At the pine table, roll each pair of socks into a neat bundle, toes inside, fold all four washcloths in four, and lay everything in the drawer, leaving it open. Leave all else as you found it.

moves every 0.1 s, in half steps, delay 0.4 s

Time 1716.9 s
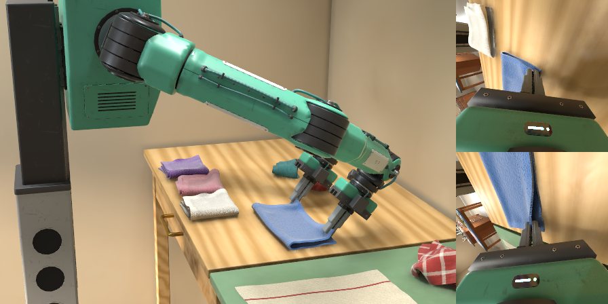C518 R562676627441579484576562521003e544593567 L546677683441579484577561521003e497609729

R496494500 L496494500
R497494501500500500508 L496496500500500500509
R497494501 L497496501
R497494501 L497494501
R500494500 L502492501
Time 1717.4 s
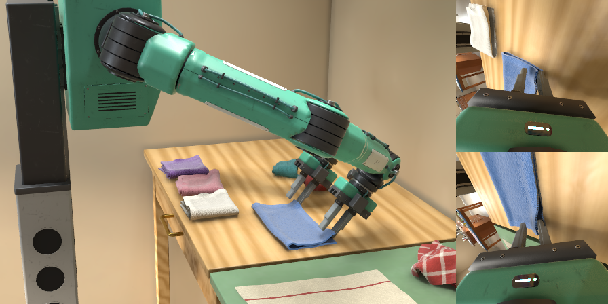C518 R561675627440579484576562521025e544592567 L546676682440579484576562520025e497609730

R505494503 L505494503
R512494504 L512494504
R515492506 L515492506
R516490504499500497500 L516490504501500498500
R514488503500500496500 L514488503503500495500
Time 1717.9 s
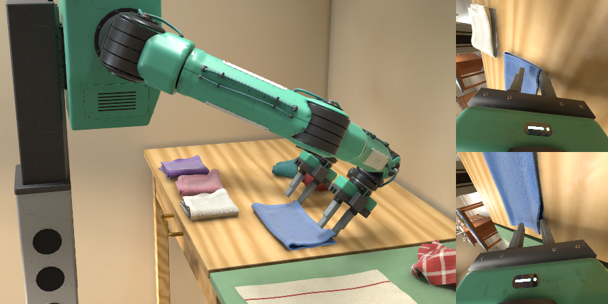C518 R561674627440579484576562521033e544592567 L546675682440579484576562520034e497608730

R514484503503500490500 L514482503503500490500
R513478505503500486500e508478493 L513478505502500488500
R512472504503500486500e508474489 L512472504503500486500
R510468503503500486503 L509468505503502486500
R505466496504500484500 L504466502501508485500
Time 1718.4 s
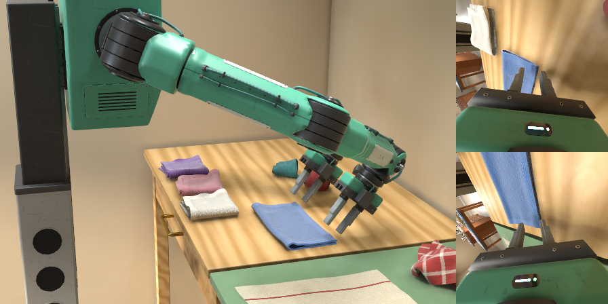C518 R566672628442580484577561521033e545591569 L550674683442580484577561521034e499606728

R500464487505500482503 L498464495499514481503
R499460472505500482500 L491460486495520479500e496484529
R497454458505500482500 L490458481495524479503e498482526
R496454448505500482500 L489460478495524479500e499486520
R497456442505500482503 L487464473495524479500
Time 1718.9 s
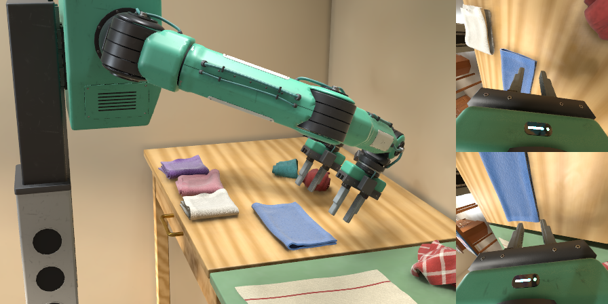C518 R569664629454588487585548523037e547583560 L554666684453588488586548519034e498603736

R497464442505502482500 L487472473494524481500
R496470444504502484500 L488484471495526484500
R494474447504502488500e476474439 L491492470498528487500
R493476449506504492500 L491496470499532493503
R493478449507506495500 L492498468500534496500
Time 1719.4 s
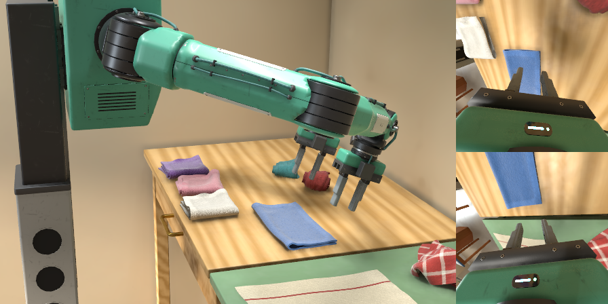C518 R569653616470595492592531525040e542574539 L552656678469595493595530497039e497599742

R491480448506508494500 L491500466501534494500
R490482450506508494500 L492500464501534494500
R489480449506506494500 L493500462501534494500
R489482449507506495500 L493500462500534496500
R489482449507506495500 L492500460500534496503e518490466
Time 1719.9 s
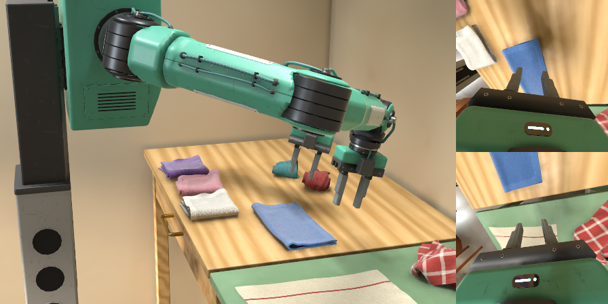C518 R568647603478598498595521523040e536570525 L550654671476597499593522472042e499599739

R488484446506506494500 L493502458501534494500e519488465
R488486446506506492500 L495504454501534494500
R486488445506506492500 L494504452498534495500
R487488443506506494500 L494506452498534495500
R487488443506506494500 L493506449501534494500
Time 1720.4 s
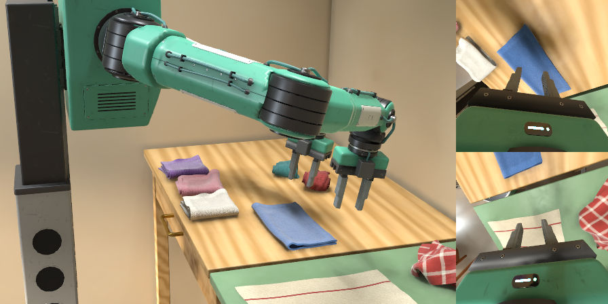C518 R566642587485599506597514518040e522566507 L549655659483598507579518442045e504596729

R486490445507506495500 L494508447501534494503
R484494441507506495500 L496510444501534494500
R483496446506506494500 L494512447500530496500
R488496467503504495500 L495506466499520497500
R496496491501502498500
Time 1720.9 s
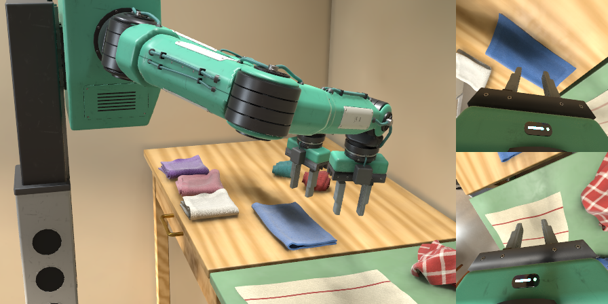C518 R563640571492599513599507513040e507562494 L548657645491599512557515419045e508596718

hold
hold
R497498501
hold
hold
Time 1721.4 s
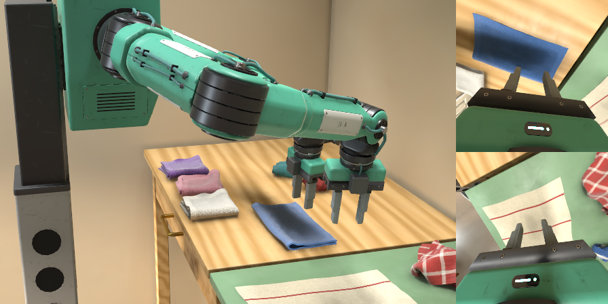C518 R561639562496598517600503509040e500560489 L548659636496599514542514410048e509596712

hold
hold
hold
hold
hold
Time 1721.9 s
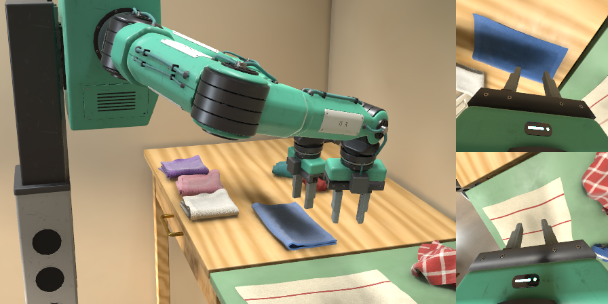C518 R561639562495599517600503509040e500560489 L548659636495599513542514410048e509596712

R496496503
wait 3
L505520469502508501500e505500457
L512542439502514501500e505504419
L512546431504518502500
L510542447504518502500
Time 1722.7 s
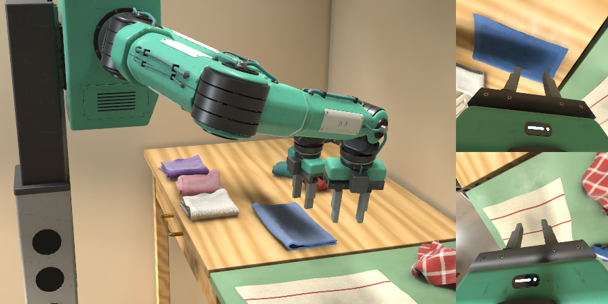C518 R561639562495599517600503509040e500560490 L548659636495599513542514410048e509596712

L505534469502512501500
L500528487501506498500
L500524496
L499522497498502499500
L499518497
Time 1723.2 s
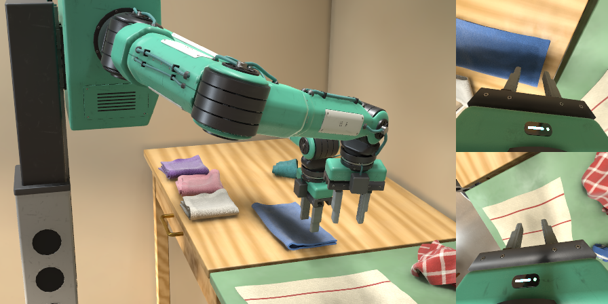C518 R561639562495598517600503509040e500560490 L551670622495598517530518406048e509597695

L497516496
L498512499
L497508501
hold
hold
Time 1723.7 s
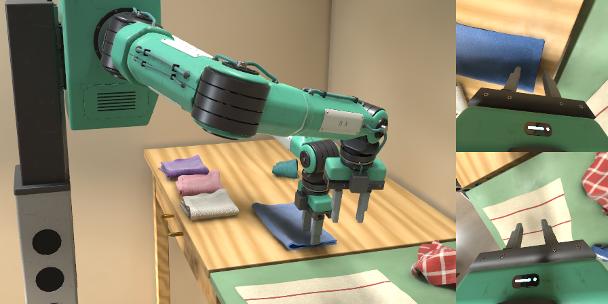C518 R561639562495599517600503509040e500560490 L551677621496599517528517405048e507600689

hold
L499498502
L499502502
L497504501
L496504503
L498504504
L498504504
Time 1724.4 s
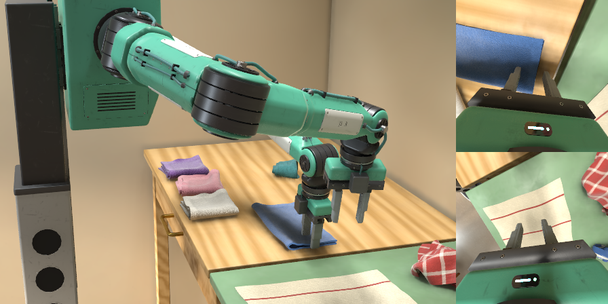C518 R561639562495599517600503509040e500560490 L552678621496599517528517405048e507601689

L496504503
L496504503
L496504503
L496504503
L496504503500500500493
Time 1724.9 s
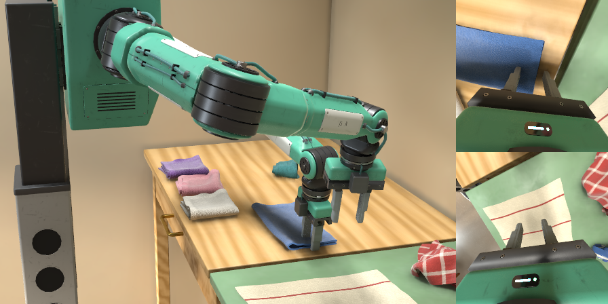C518 R561639562495599517600503509040e500560490 L552680621496599517528517405048e506602689

L497504505
L495504509502500501494
L494502511502500501494
L494502511502500501494
L496502512500500500494
